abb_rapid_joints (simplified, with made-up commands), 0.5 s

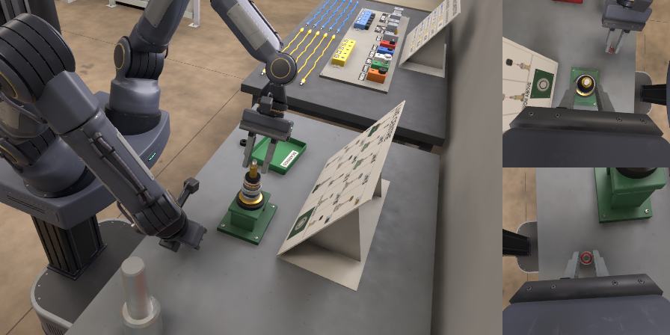R joints 4 38 -7 115 27 32 57, 409 -142 32, 0 50 -87, 100 0 0, 25. L joints -31 39 -25 92 31 54 82, 496 18 168, 0 -50 -87, -100 -1 0, 36. Torso joints 482. Base. Camera 715 -659 747, -25 73 -64, 92 38 8
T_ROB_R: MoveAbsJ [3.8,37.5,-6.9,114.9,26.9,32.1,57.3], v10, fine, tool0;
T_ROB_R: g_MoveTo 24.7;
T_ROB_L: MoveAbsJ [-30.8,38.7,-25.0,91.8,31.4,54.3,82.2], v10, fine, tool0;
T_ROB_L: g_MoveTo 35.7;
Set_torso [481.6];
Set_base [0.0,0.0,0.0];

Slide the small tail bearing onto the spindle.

T_ROB_R: MoveAbsJ [-9.4,26.0,-11.5,110.9,21.1,45.5,74.0], v300, fine, tool0;
T_ROB_R: g_MoveTo 0.0;
T_ROB_L: MoveAbsJ [-29.4,31.8,-32.3,100.8,25.2,53.4,77.9], v200, fine, tool0;
T_ROB_L: g_MoveTo 42.7;
Set_base [0.1,0.1,0.0];
